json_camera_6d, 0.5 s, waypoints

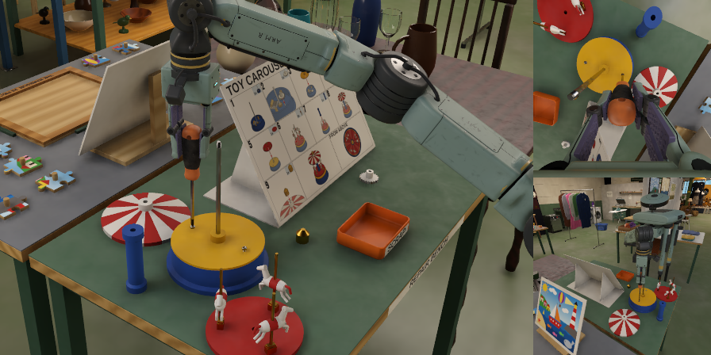R -129 -55 1238, -4 86 51, -97 -16 20, 31. Base. Camera 835, 4 -85 -52
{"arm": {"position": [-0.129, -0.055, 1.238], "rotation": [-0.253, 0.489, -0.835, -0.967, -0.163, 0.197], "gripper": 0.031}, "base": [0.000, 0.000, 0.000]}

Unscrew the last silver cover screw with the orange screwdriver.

{"arm": {"position": [-0.130, -0.055, 1.236], "rotation": [-0.982, 0.053, -0.180, -0.181, -0.518, 0.836], "gripper": 0.022}, "base": [0.000, 0.000, 0.000]}
